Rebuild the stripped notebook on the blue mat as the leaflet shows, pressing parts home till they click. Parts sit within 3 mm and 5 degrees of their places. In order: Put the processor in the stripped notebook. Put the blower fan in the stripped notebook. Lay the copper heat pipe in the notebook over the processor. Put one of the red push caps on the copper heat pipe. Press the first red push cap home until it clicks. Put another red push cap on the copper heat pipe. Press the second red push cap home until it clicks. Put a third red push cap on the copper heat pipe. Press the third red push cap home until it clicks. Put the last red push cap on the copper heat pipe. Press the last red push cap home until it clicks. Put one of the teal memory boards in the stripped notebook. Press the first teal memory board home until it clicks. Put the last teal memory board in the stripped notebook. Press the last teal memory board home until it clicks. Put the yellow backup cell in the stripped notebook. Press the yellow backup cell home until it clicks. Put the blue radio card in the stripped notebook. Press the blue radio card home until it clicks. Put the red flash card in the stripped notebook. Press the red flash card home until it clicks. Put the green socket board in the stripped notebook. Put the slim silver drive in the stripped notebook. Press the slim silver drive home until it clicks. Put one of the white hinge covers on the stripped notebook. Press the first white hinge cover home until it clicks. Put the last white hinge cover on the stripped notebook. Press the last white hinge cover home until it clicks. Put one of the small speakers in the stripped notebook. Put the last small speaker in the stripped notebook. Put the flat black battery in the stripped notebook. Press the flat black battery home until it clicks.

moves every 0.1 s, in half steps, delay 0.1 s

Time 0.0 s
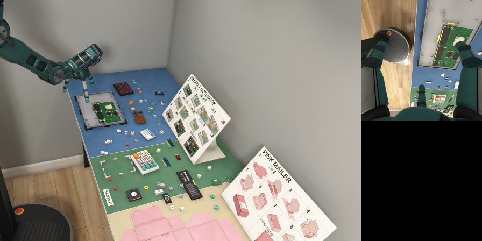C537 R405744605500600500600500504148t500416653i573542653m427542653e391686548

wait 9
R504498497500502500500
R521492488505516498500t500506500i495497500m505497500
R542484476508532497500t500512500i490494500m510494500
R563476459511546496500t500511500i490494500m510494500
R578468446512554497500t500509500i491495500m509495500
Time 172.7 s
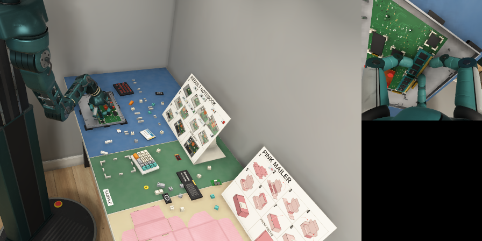C537 R427783606500600500409500459038t500471637i523513636m477513636e398724534

Ri504502500m497502500
hold
Rm498501500
hold
R500498500
R500494500
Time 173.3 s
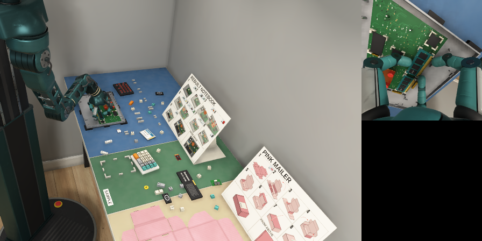C537 R427782606500600500409500459046t500468637i527516636m473515636e398724534

R500488500
R500486500
hold
hold
hold
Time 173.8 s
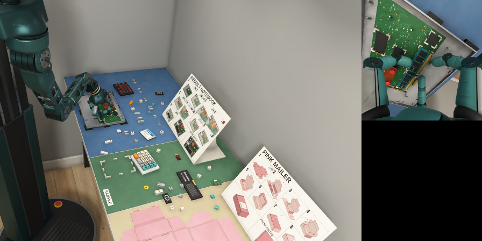C537 R427780606500600500409500459047t500468637i527516636m473516636e398724534

R502500500t500504500i496498500m504498500
R504500500
R504500502i496498500m504498500
R504502502t500505500i496498500m504498500
R504502502i496498500m504498500
R504500500t500504500i496498500m504498500
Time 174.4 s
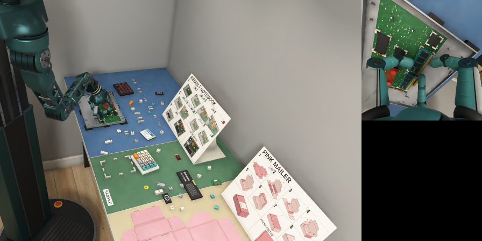C537 R427780607500600500409500459037t500473637i523513636m477513636e398723535

R504500502t500503500i496498500m504498500
Rt500503500i496498500m504498500
R504502502t500504500i496498500m504498500
Rt500504500i496498500m504498500
R504502502t500504500i496498500m504498500
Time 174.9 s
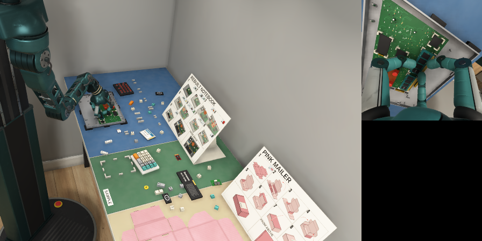C537 R428781607500600500409500459024t500479637i517510636m483510636e398723535

Rt500504500i496498500m504498500
R502502500t500504500i496498500m504498500
R500504500t500505500i496498500m504498500
R500506500t500505500i496497500m504498500
R500504500t500505500i496497500m504498500
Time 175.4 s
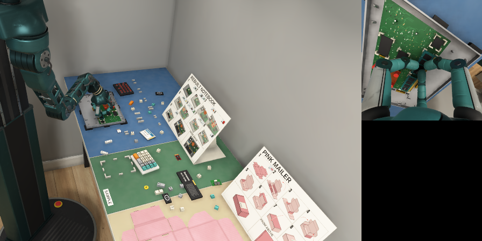C537 R429781607500600500409500459011t500485637i512507637m489507636e399723536

R500504500t500505500i496497500m504498500
R500506500t500505500i496497500m504497500
R500512500t500505500i496498500m504498500
R500520498t500504497i495497496m505497496
R500528498t500512490i483490485m516490485
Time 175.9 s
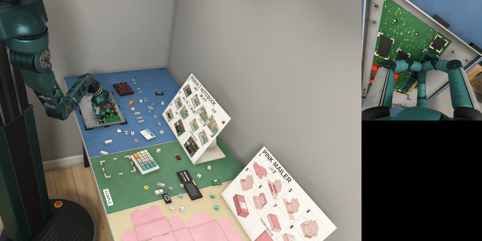C537 R429782608500600500409500459000t500492637i507504637m493504637e399723536

R500534498t500519483i475486473m525486473
R500534498t500520483i474485472m526485472
R500538498
Ri474485473
hold
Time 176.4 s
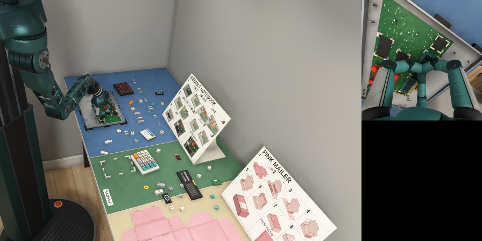C537 R429783608501600501409501459000t500494634i506504634m494504634e399723536

hold
R500512498t500516486i477487477m523487477
R502488492496504500500t500503495i490494490m510494490
R517466471496514500500t500488501i508505500m492505500
R534448445500526500500t500481504i515509502m485509502
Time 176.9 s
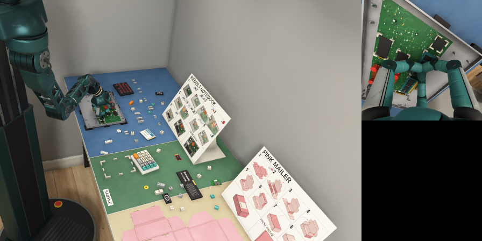C537 R429782607500600500408500460000t500494635i506504634m494503635e399723536

R547462418500536500500t500484504
R553484408500538500500t500492501
R557498408500540500500
R559502412498540500500
R557502410498540500500
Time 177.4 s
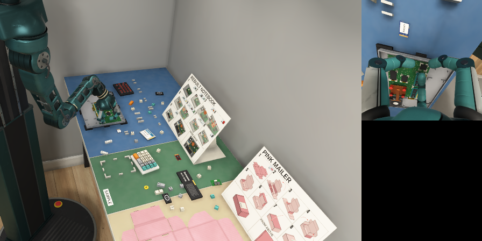C537 R441775587500600501401500489032t500476637i521512636m479512637e400727525

R555500408498540498500
R555500406500540498500
R557500408500538500500
R557502408498538500500
R559500410498540500500
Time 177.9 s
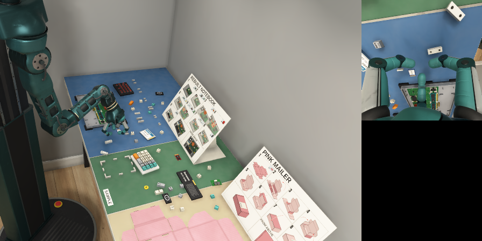C537 R456775563500600501403499525032t500476636i521512637m479512637e400728515

R557500410498540500500
R557500410498540498500
R555500408498540498500
R557500408498540500500
R557500408500538500500
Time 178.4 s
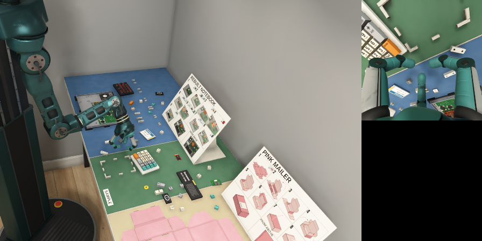C537 R472775539500600500419500558032t500476636i521512637m479512637e404728512

R557500410498538498500
R557500410498540498500
R557500408498540500500
R557500408498538500500
R557500410498538500500
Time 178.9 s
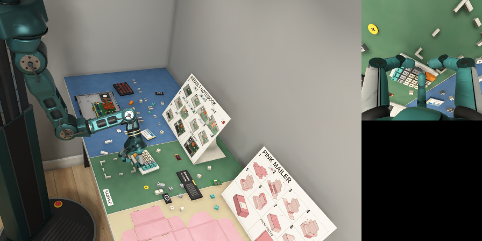C537 R487775514500600501445499584032t500476636i521512637m479512637e415726510

R555500414500538498500
R551500420500536498500
R540502435498528500500
R528504455498520500500
R515510478
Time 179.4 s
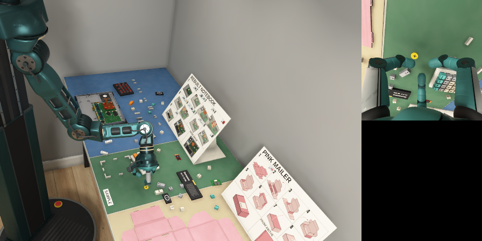C537 R500776493500600501474499597032t500476636i521512637m479512637e430720506

R504514494
R500512502
R498510502
R500506500
R500504500
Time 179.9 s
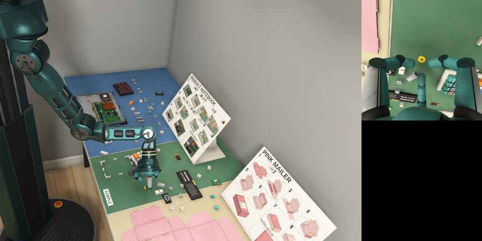C537 R502778490500600500479500598032t500476636i521512637m479512637e432719505

hold
hold
R500518500500502500500
R502536500
R504538500
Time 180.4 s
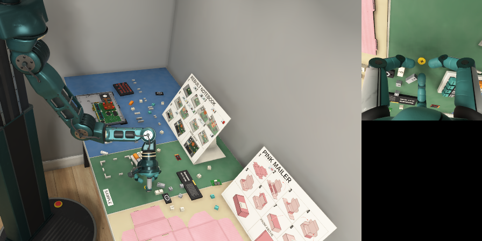C537 R502781490500600500479500598032t500476636i521512637m479512637e433719505

R502530500
R500520500
R500510500
hold
hold
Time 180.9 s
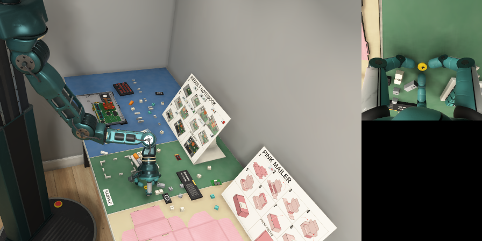C537 R503787490500600500479500598032t500476636i521512636m479512636e434718505

Rt500504500i498499500m502499500
Rt500506500i496498500m504498500
hold
Rt500504500i496498500m504498500
Ri496498501m504498501
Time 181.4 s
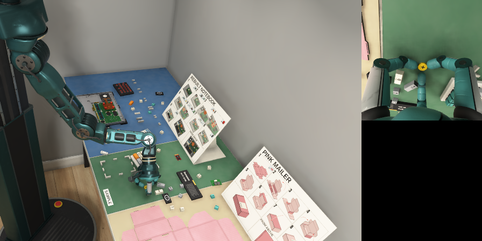C537 R503787490500600500479500598023t500482636i518510636m483510636e434718505

Rt500503501i496498501m504498501
Rt500503501i496498501m504498501
Rt500504500i496498500m504498500
Rt500499500i499500500m501500500
Rt500501498i497498497m503498497
Rm504498497
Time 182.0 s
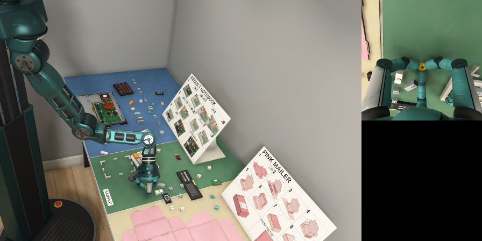C537 R503787490500600500479500598015t500485637i514508637m487508637e434718505

hold
Rm503498498
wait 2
R498494500
R498486500
R498478500
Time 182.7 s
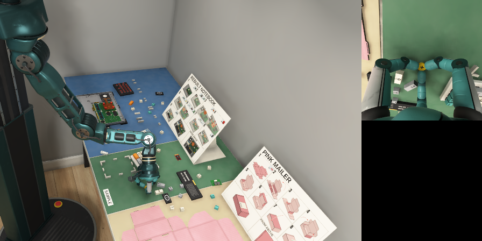C537 R503786490500600500479500598015t500484636i514508636m487508636e434718505

R496472504500498500500
R487464520500488500500
R475462539500476500500
R460472563500464500500
R445486582500454500500
